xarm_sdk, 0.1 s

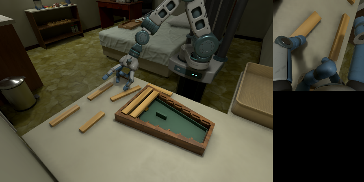R 530 -188 40, 55 -14 -83, -24 -97 0, 59, tips 0 -54 162, 107 0 151, 0 24 158, 23 0 98. Base. Camera 973 308 507, -59 -51 -63, -64 76 -1
arm.set_servo_cartesian([530.4, -188.4, 39.9, 179.9, -34.3, -13.9])
arm.set_gripper_position(312)
arm.move_thumb(0.0, -53.7, 161.6)
arm.move_index(106.6, 0.0, 150.6)
arm.move_middle(0.0, 24.2, 157.6)
arm.move_ring(23.5, 0.0, 98.1)
base.move(0.0, 0.0, 0.0)

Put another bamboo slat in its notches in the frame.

arm.set_servo_cartesian([530.4, -188.4, 39.8, 179.9, -34.3, -13.9])
arm.set_gripper_position(209)
arm.move_thumb(0.0, -31.7, 158.6)
arm.move_index(106.1, 0.0, 150.6)
arm.move_middle(0.0, 24.3, 157.6)
arm.move_ring(23.4, 0.0, 98.1)
